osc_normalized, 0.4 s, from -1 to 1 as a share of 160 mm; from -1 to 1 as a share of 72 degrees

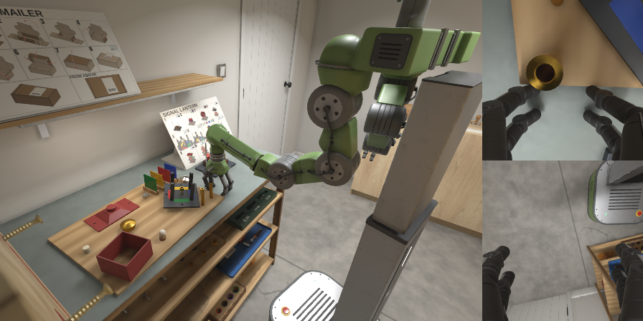R 164 -465 89, 0 0 -100, 0 100 0, 126, tips 18 -74 147, 18 74 147, -18 74 147, -18 -74 147. L 482 287 16, -1 0 -100, 95 32 -1, 56, tips 18 36 147, 18 -35 147, -18 -36 147, -18 36 147. Base. Camera -237 794 635, 66 -58 -48, -65 -76 3

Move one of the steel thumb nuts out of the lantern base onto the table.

[-0.001, 0.002, 0.001, 0.000, 0.000, 0.000, -1.00, 0.000, 0.000, 0.000, 0.000, 0.000, 0.000, 0.000, 0.000, 0.000, 0.000, 0.000, 0.000, -0.071, 0.151, -0.004, 0.001, -0.001, -0.020, 0.13, 0.000, 0.000, 0.000, 0.000, 0.000, 0.000, 0.000, 0.000, 0.000, 0.000, 0.000, 0.000, 0.000, 0.000, 0.000]
